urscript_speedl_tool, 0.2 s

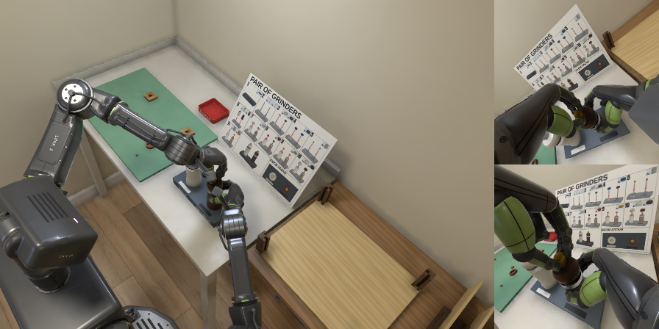R -26 1004 694, -60 61 51, 65 0 76, 41, tips 16 17 124, 24 73 125, 6 73 124, -10 43 56, -22 42 51. L -33 932 699, 0 100 1, -72 0 -69, 11, tips 17 -34 124, 24 -60 125, 7 -60 125, -10 -40 59, -21 -40 54. Base. Camera 1113, 6 78 63, 100 -7 0

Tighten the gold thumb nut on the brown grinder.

speedl(in_tool([0.001, 0.001, 0.002, 0.00, 0.00, 0.00]), a=5) # right
rq_move(186) # right
set_thumb([0.000, 0.000, 0.000]) # right
set_index([0.000, 0.000, 0.000]) # right
set_middle([0.000, 0.000, 0.000]) # right
set_ring([0.000, 0.000, 0.000]) # right
set_little([0.000, 0.000, 0.000]) # right
speedl(in_tool([-0.005, 0.001, 0.005, -0.03, 0.03, 1.59]), a=5) # left
rq_move(255) # left
set_thumb([0.000, 0.000, 0.000]) # left
set_index([0.000, 0.000, 0.000]) # left
set_middle([0.000, 0.000, 0.000]) # left
set_ring([0.000, 0.000, 0.000]) # left
set_little([0.000, 0.000, 0.000]) # left
set_base([0.000, 0.000, 0.00])
